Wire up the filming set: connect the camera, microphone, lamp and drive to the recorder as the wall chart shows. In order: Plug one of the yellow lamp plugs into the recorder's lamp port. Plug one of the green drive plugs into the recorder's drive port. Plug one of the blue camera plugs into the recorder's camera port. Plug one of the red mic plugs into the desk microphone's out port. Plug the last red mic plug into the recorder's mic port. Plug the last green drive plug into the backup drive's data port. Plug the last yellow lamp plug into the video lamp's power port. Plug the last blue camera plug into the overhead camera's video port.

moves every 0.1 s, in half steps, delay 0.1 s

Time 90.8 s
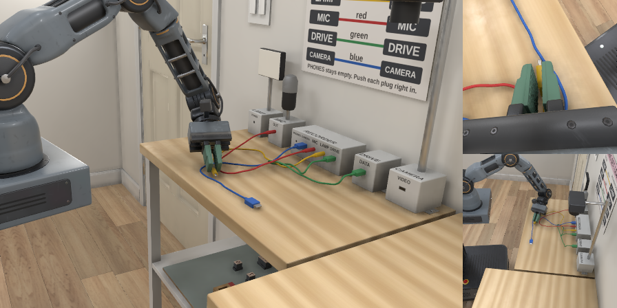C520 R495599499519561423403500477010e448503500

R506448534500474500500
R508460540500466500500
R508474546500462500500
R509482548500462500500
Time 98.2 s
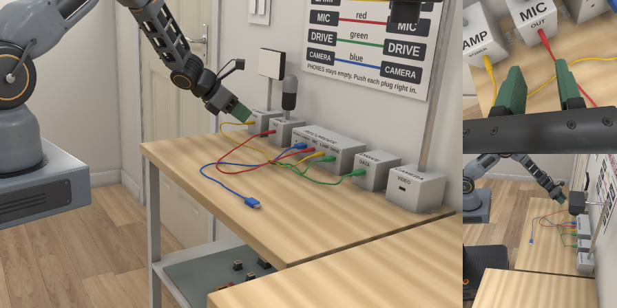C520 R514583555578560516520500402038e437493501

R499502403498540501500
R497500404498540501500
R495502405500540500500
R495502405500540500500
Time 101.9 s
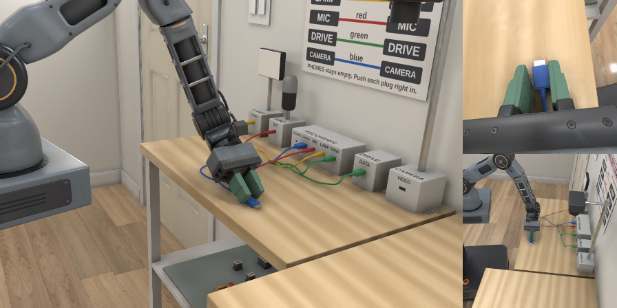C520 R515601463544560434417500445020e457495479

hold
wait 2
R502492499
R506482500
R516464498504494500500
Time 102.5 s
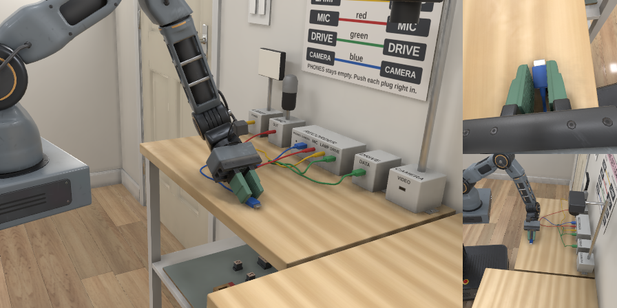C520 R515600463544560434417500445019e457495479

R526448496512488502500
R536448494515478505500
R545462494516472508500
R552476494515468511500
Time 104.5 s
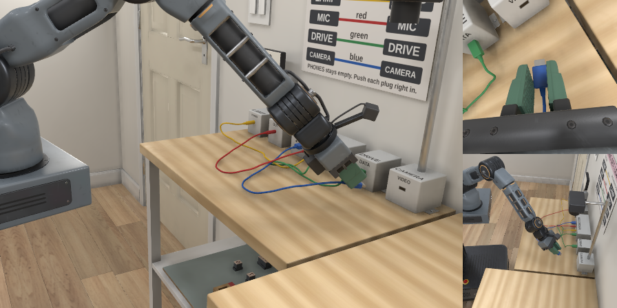C520 R565587457568571520519510402019e465498450

R544504501498468484500
R547514509498468484500
R549522514498472484500
R544524518497484488500
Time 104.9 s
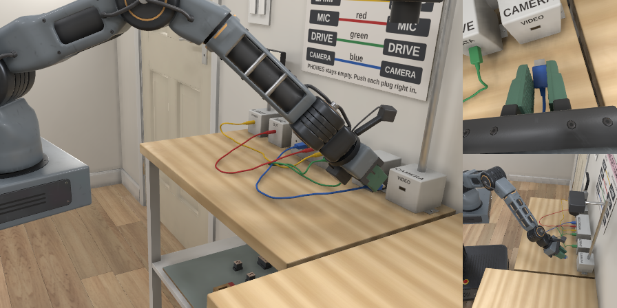C520 R574589458568564536543504410019e470509446

R535520518
R523512514
R513504505
R505498502
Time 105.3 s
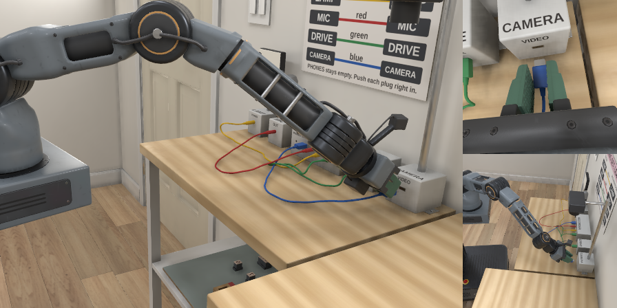C520 R582593461569561540550500413019e474520447

hold
hold
hold
R501502502
R504502505
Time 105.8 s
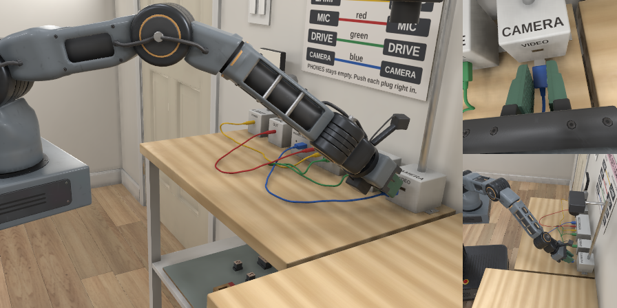C520 R583593461569561540550500413019e474520447

R508502508
R509502507
R509500507
R509500507
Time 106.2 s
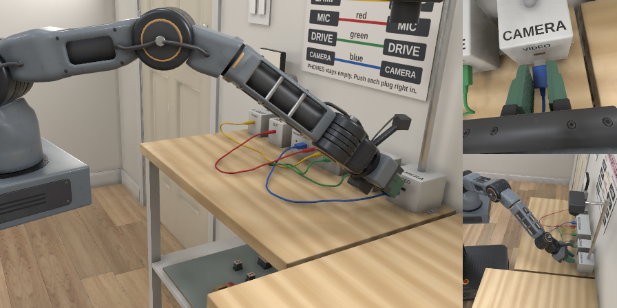C520 R584593462569561540550500413019e475522447

R509500507
R510500504
R511498506
R516498507
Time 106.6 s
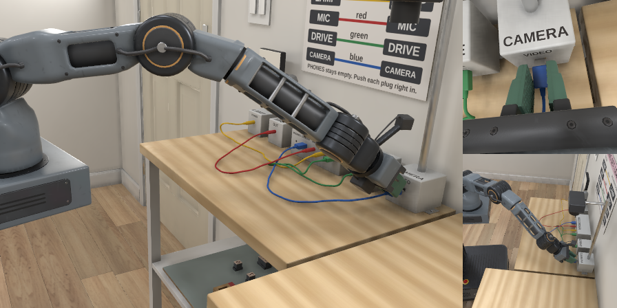C520 R585593463568561540550500413019e476525448

R519498509
R524498512
R503504501500500500500
hold
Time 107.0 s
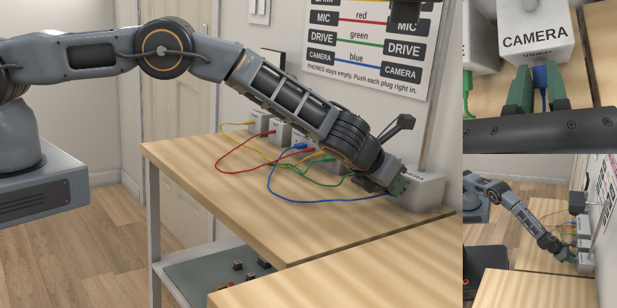C520 R586593463567563539550501413019e476526448

hold
hold
hold
hold
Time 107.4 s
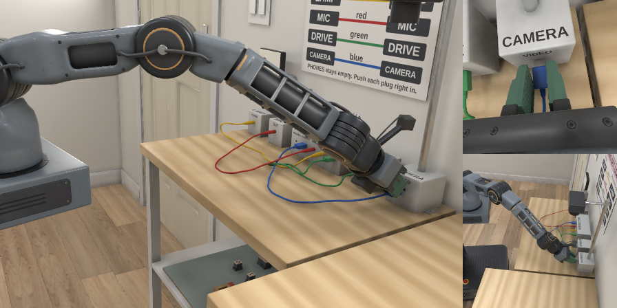C520 R586594463567563539550501413019e476525448

R503500501
R499500498
R495498498
R491498493501500497500
R492496490502500495500
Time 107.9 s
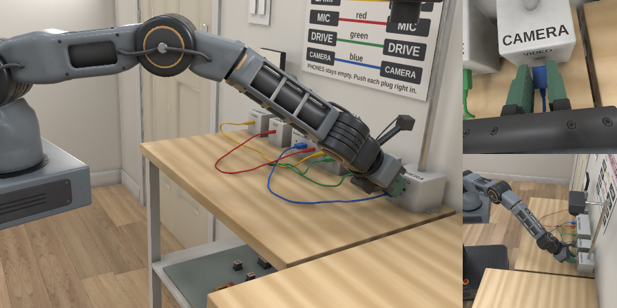C520 R585594463568562540550501413019e476525448

R498500494
R504500500
R506500504
hold
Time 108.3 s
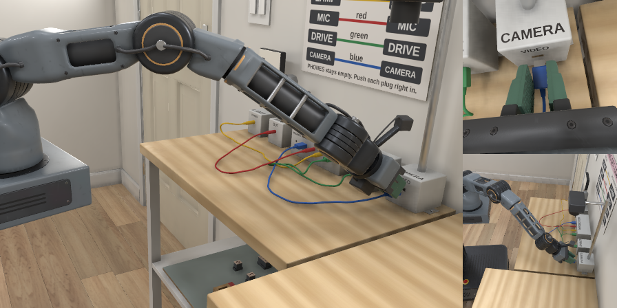C520 R585593462569560540550500413019e475524447

hold
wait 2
R499496503
R502496504
R503498503
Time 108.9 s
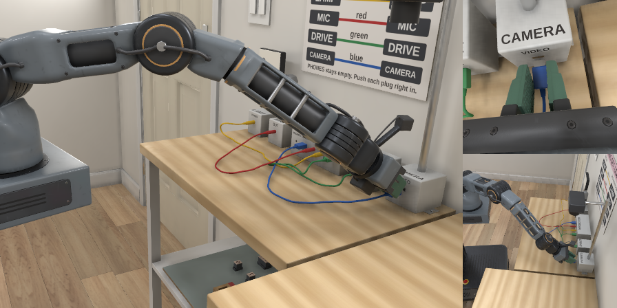C520 R585593462569560540550500413019e475524447

R505500502
R506500504
R504500505
hold
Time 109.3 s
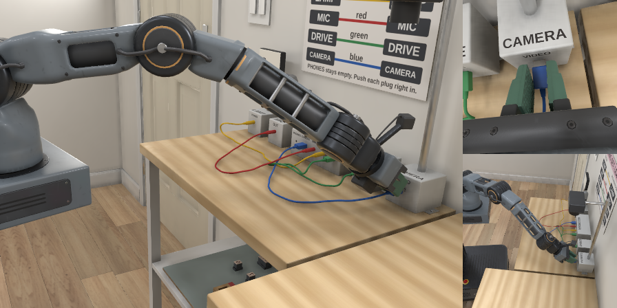C520 R586593463569560540550500413019e476525448

hold
R503500501
R505500502
R506500504
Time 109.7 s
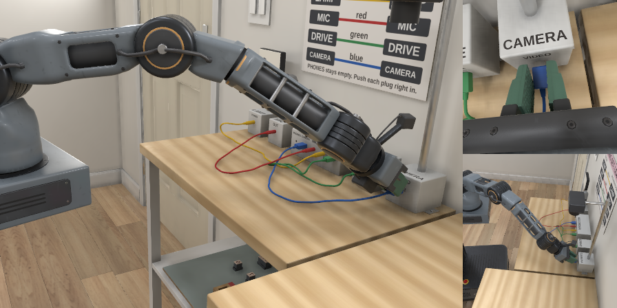C520 R586593463569561540550500413019e476525448

R506500504
R506500504
hold
hold
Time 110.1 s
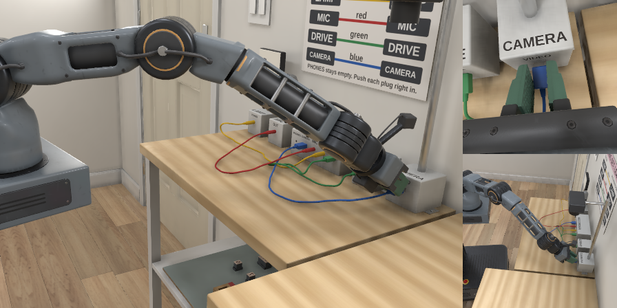C520 R587593463569561540550500413019e476526448

R506500504
R509500505
R511500506
R512500508501500497500
R515500509
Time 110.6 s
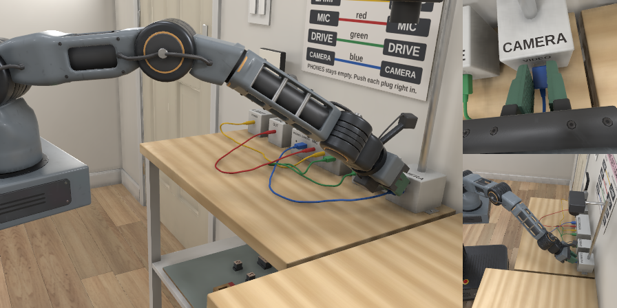C520 R587593464568561540550501414019e476527448

R515498511
R512498508
R512498508503500497500
hold
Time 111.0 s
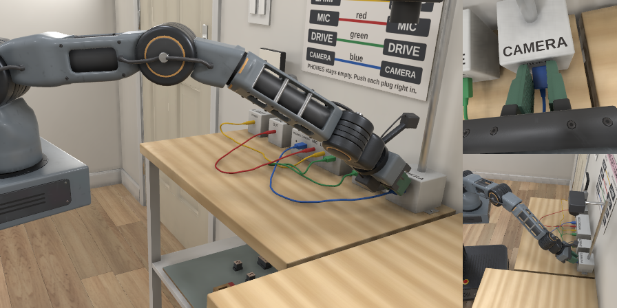C520 R588593464568561540550501413019e476528448

hold
R506498504
R498498501
R497498499
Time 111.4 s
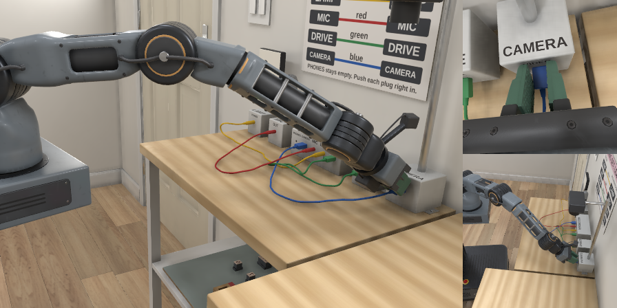C520 R588593464569561540550501413019e476528448

hold
R498498501
R497498499
hold
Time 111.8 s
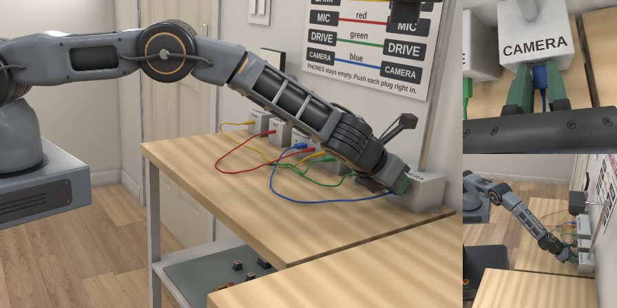C520 R588593464569560540550501413019e476527448

hold
R500498500500500500500
hold
hold
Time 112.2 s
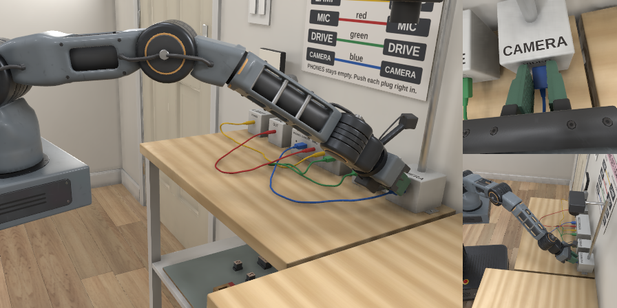C520 R588593464569560540550501413019e476527448

hold
R500500500500500500510
R499500498500500500509
hold
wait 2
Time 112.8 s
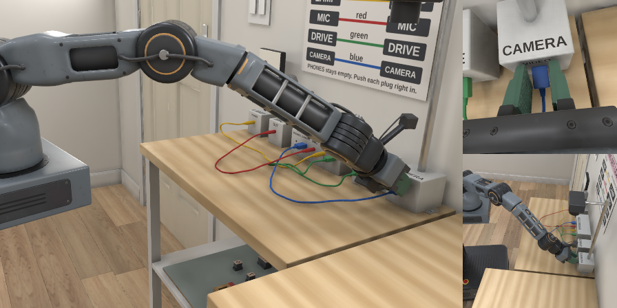C520 R588593464569560540550501413029e476527448

hold
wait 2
R496492500
R491482495500500500540
R482462488500500500540
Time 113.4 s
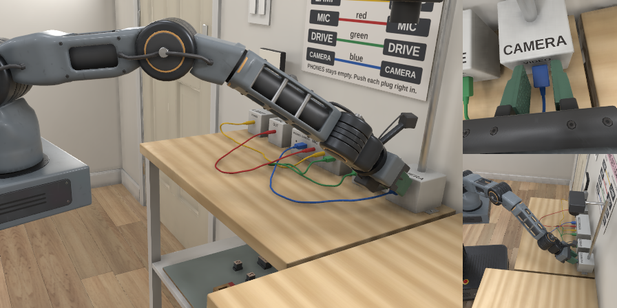C520 R587592464569560540550501413028e476526448

R468446481500500500540
R452432472500500500540
R438430465500500500540
R434432460500498500540
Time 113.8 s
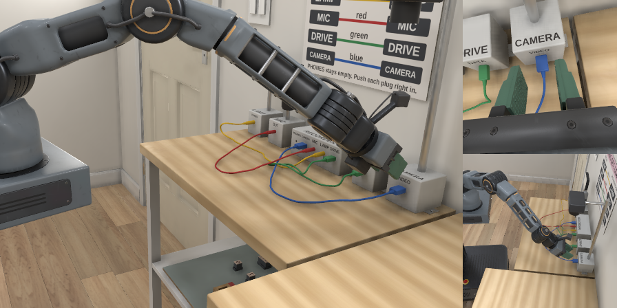C520 R579580459570559540549501413041e472511446

R434438460500498500540
R443450467501500502540
R455464475
R472478485
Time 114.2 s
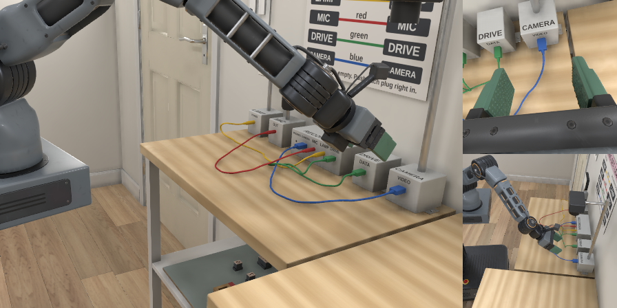C520 R566567451570559540550501413077e461493443

R486490493
R497496497
hold
hold
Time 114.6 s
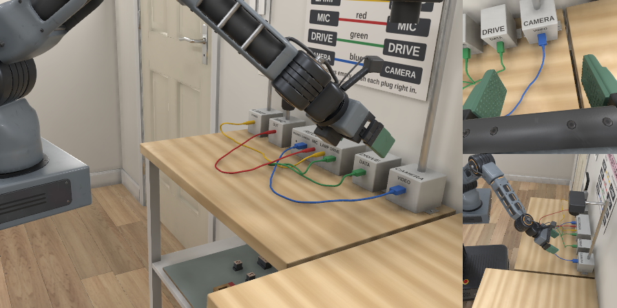C520 R564565450569560541550501413094e458490442

hold
hold
hold
hold
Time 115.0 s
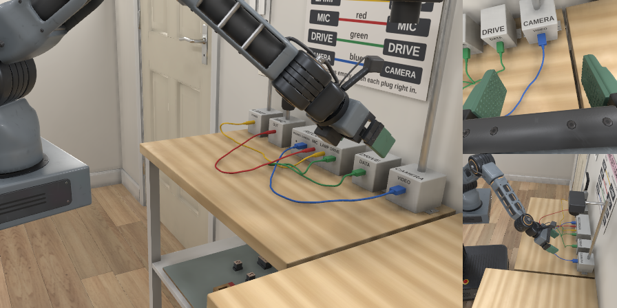C520 R564565450569560541550501413094e458490442

hold
hold
hold
hold
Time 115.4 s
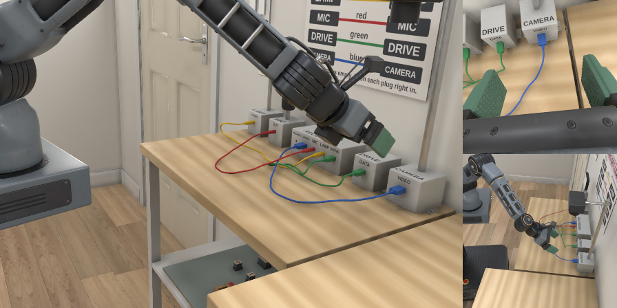C520 R564565450569560541550501413094e458490442

done
